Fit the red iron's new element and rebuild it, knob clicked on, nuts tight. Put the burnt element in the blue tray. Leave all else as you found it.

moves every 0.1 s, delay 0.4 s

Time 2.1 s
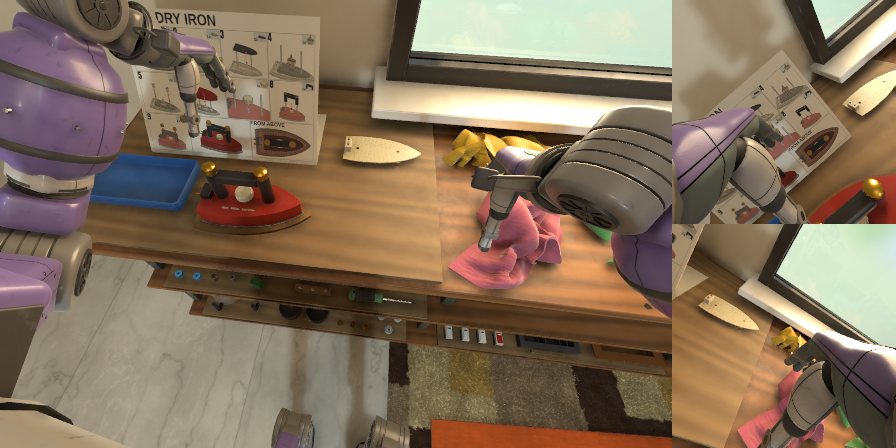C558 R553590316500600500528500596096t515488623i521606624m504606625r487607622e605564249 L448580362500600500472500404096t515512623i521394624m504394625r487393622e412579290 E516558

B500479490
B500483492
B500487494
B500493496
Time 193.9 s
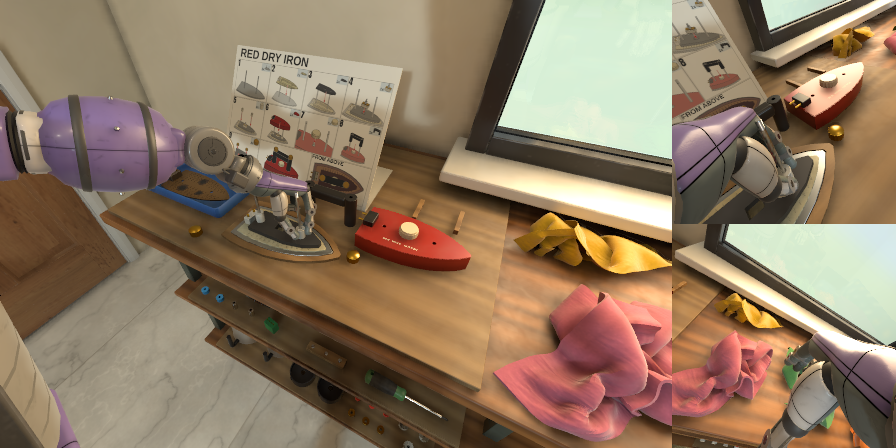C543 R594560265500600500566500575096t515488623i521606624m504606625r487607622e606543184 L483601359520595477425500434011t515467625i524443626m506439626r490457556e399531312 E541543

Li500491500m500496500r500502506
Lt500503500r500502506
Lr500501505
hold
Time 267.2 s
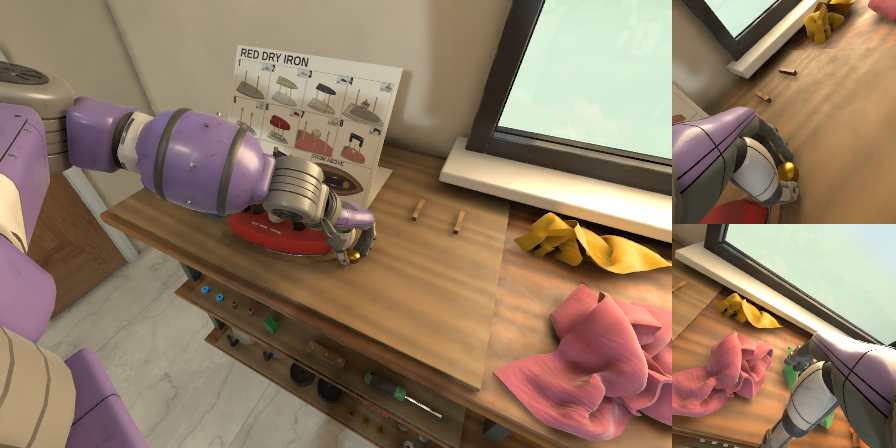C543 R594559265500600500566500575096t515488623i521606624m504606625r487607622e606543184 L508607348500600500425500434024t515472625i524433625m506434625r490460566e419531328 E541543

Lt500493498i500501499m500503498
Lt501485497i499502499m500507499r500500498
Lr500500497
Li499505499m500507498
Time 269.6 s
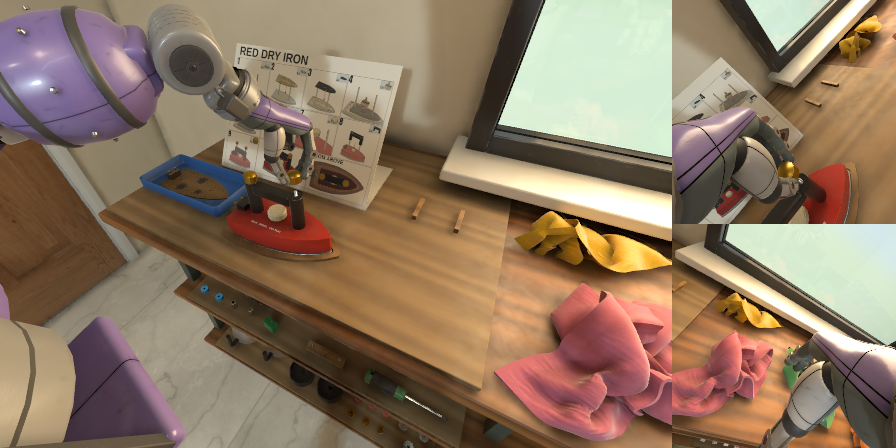C543 R594559265500600500566500575096t515488623i521606624m504606625r487607622e606542184 L482569359500600500425500434016t516469625i524437625m507437625r490458556e397532310 E541543

L499513500
L499508500
L500505500
L501505500
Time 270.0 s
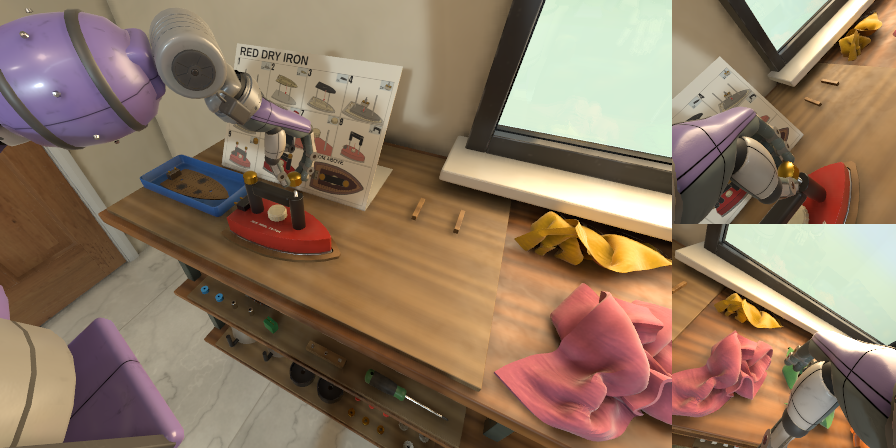C543 R594559265500600500566500575096t515488623i521606624m504606625r487607622e606542184 L482571359499600501425500434016t516469625i524437625m507437625r490458556e397532310 E541543

L500506500
L500506500
L500504499
hold
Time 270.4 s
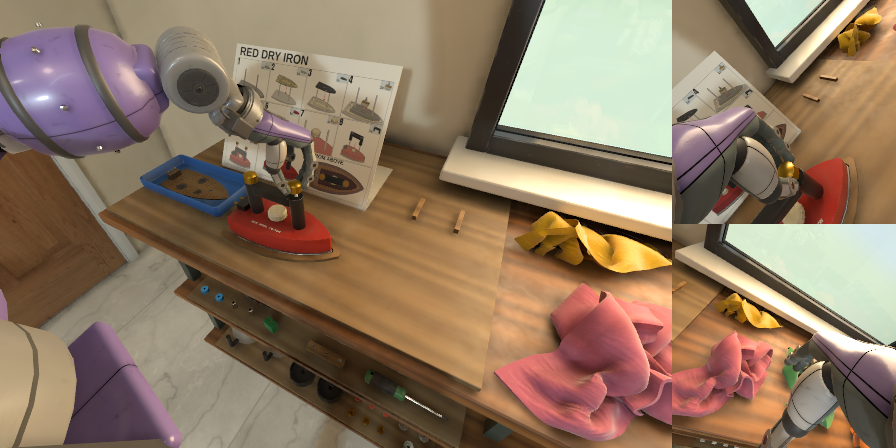C543 R594559265500600500566500575096t515488623i521606624m504606625r487607622e606542184 L482574359499600501425500434016t516469625i524437625m507437625r490458556e397532309 E541543

Li499507498m499511495r499499500
hold
L500501500500503500500
L500501500499520500500
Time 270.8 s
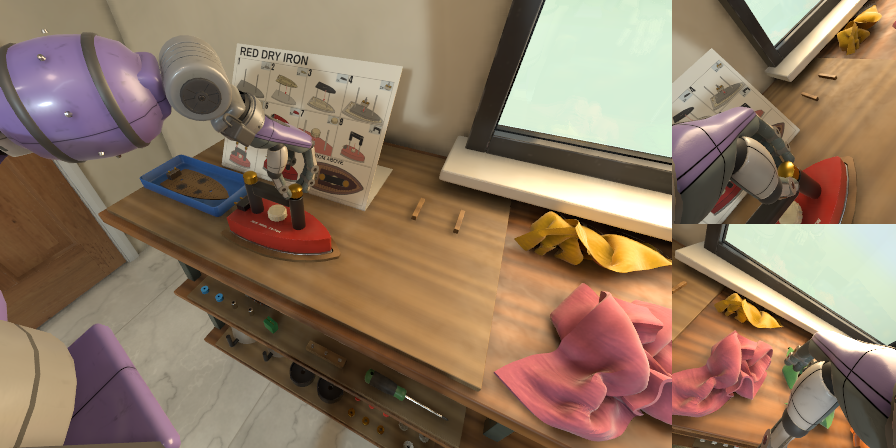C543 R594559265500600500566500575096t515488623i521606624m504606625r487607622e606542184 L482576359500600501425500434016t516468625i524437625m507437625r490458556e397532309 E541543

L500501500499538500500
L500501500499549500500
L500500500499553500500
L500500500499554500500e524488525
L501500499500555500500
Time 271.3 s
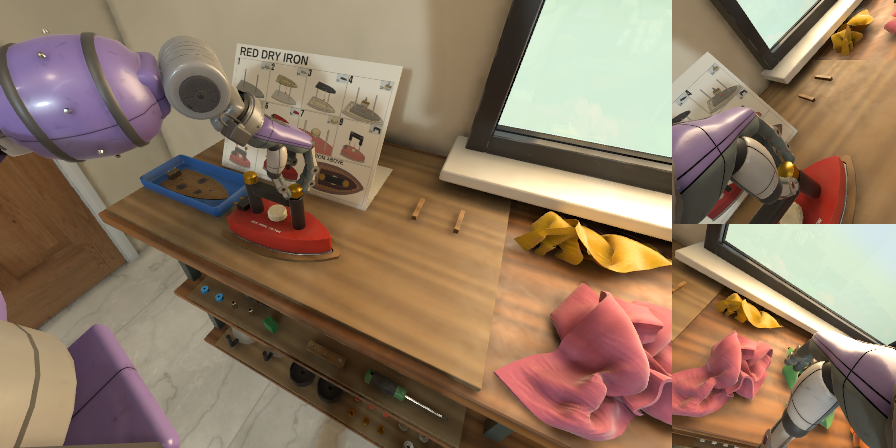C543 R594559265500600500566500575096t515488623i521606624m504606625r487607622e606542184 L482576359499600501419500442016t516468624i524437625m506437625r489457556e397532309 E541543

Re500499498 L501500499500555500500e537483530
L501500499500556500500
L500499500500556500500
L500500499500556500500e546490524
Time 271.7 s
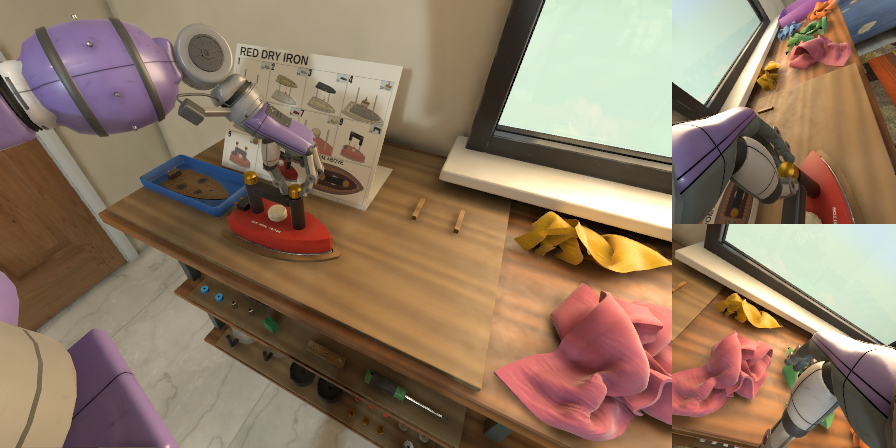C543 R594559265500600500566500575096t515488623i521606624m504606625r487607622e606542184 L482576359499600500401500510016t516468624i524437625m506437625r489457556e403530316 E541543

L500500499500555501500
L500499499501557501500e542492516
L500500499501556501500
L500500499501556501500t500483495i499505499m500508497e529492507
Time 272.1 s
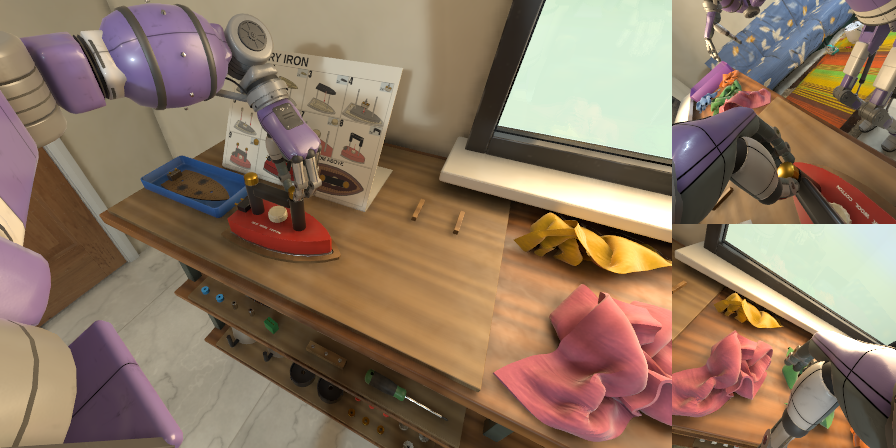C543 R594559265500600500566500575096t515488623i521606624m504606625r487607622e606542183 L482577359501600500437500578016t516469625i524438625m506438625r489457556e420524328 E541543

L500500499500540501500t500492498i499502499m500504498
Lt499500500i500499500m500499500
Lt499501500m500498500
L499500500501498501500t499501500i500498500m500497500
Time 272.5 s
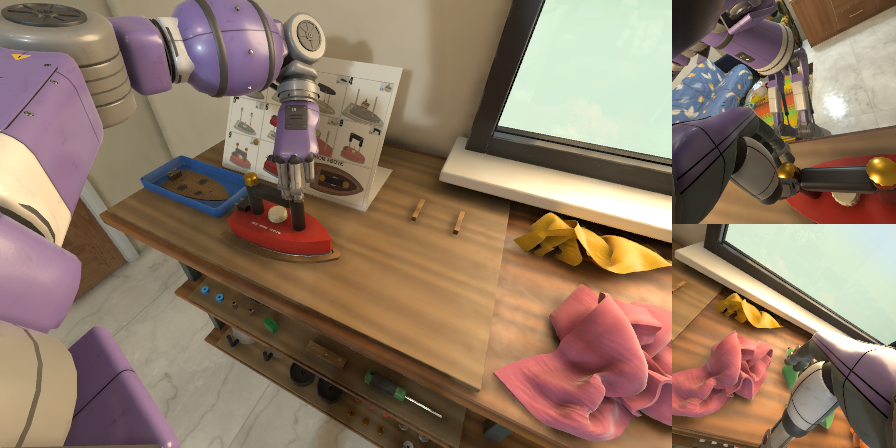C543 R594559265500600500566500575096t515488623i521606624m504606625r487607622e606542183 L482577359501600500509500600016t516470625i524438625m506439624r489457556e436522334 E541543

L499500500501482501500t499501499i500497500m500497500
L500500500501461500500t499503499i500496500m500496500
Re500499500 L499500501500447500500t499505499i500495500m500494500r500502504e471504492
L499500501500441500500t499505500i500496501m500495501r500501505
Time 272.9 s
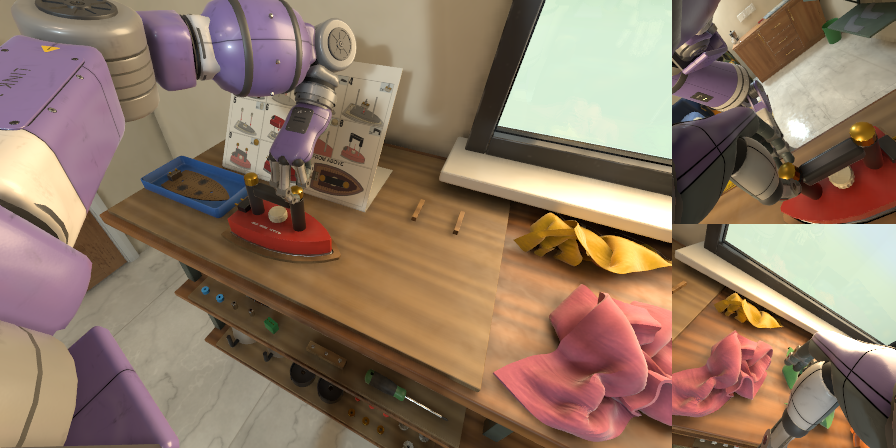C543 R594560265500600500566500575096t515488623i521606624m504606625r487607622e606542183 L482577359501600499543501590020t517472625i524437625m506438624r489457556e441520336 E541543

L500500500500441500500t499502500i500497501r501501505
L500500500500440499500r501501506
L500499500500441499500i500499500
L499499500501441499500r500501504
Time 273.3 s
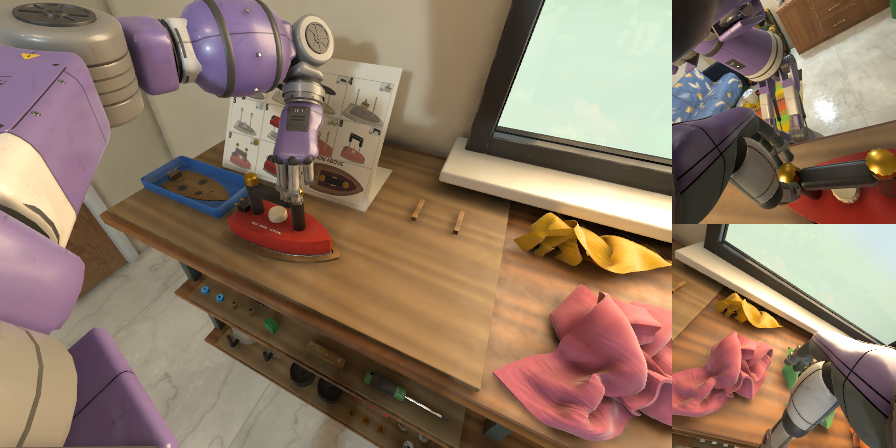C543 R594560265500600500566500575096t515488623i521606624m504606625r487607622e606542183 L482577359500600500499500600027t516475624i524433625m506433624r489457557e435522334 E541543

L500499500501441500500
L500500500501441499500
L500499500501444499500
Re500499500 L500499500501446499500e477514475
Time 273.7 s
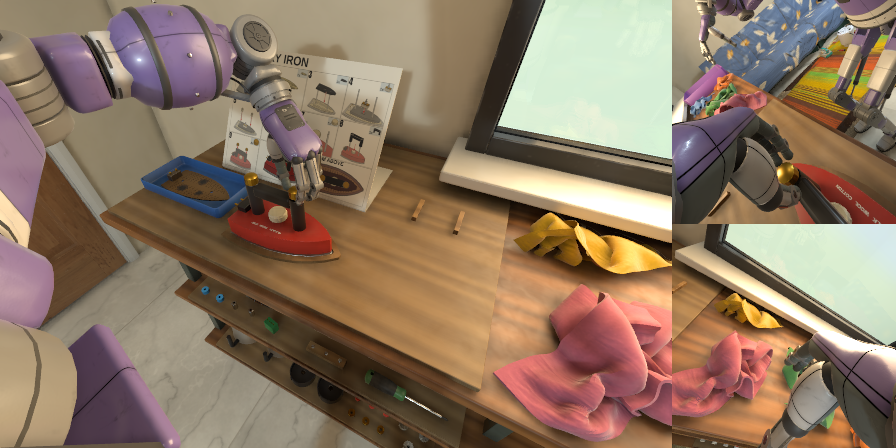C543 R594560265500600500566500575096t515488623i521606624m504606625r487607622e606542183 L482577359499600500425500567032t515477624i524430626m506430625r490459564e416526326 E541543

L501499500501448499500
L502499501501449498500
L500500500500448499500
L500500500500448500500
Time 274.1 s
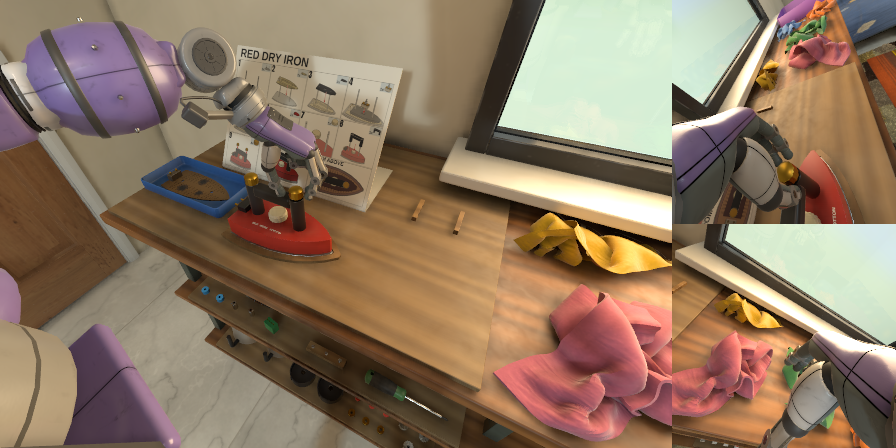C543 R594560265500600500566500575096t515488623i521606624m504606625r487607622e606542183 L482577359498600500400498491033t515477624i524430626m506430625r490460566e401531314 E541543

L501500500501447500500
L501500501501445500500
L501499500500442500500
Re500501500 L500500500500442501500e546479536
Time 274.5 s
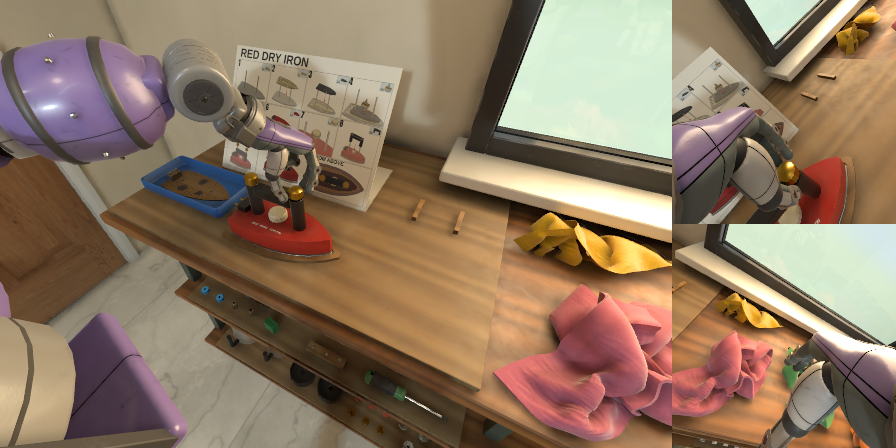C543 R594560265500600500566500575096t515488623i521606624m504606625r487607622e606542183 L482577359500600499431499427033t515477624i524430626m506430625r490460566e397533310 E541543

L500500500500441501500t500498500i500503500m500502500
L500499501500442502500t500495500i500506500m500505500
L500500499499445502500
L500500499499463501500t500496500i500506500m500505500
